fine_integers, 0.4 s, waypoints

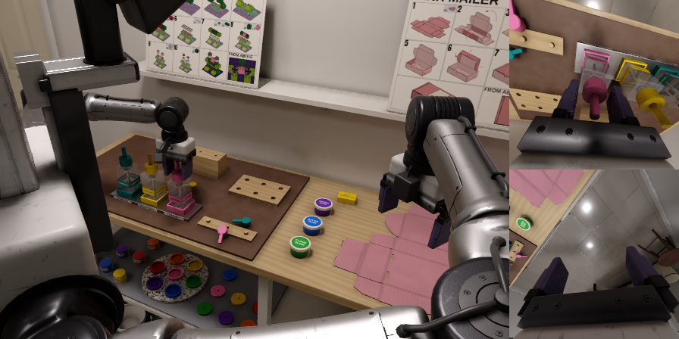R 560 -188 326, 0 0 -100, 0 -100 0, 94. L 380 439 146, 0 0 -100, -59 81 0, 48. Base. Camera 70 -513 728, 44 74 -51, 87 -50 1
56014,-18751,32642,31409,-3,3,9400,37964,43940,14630,9745,-29855,-9,4779,0,0,0

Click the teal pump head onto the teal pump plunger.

56036,-18722,32658,31411,-2,7,9400,39426,42159,20952,7790,-30465,-6,4479,-1,7,-4
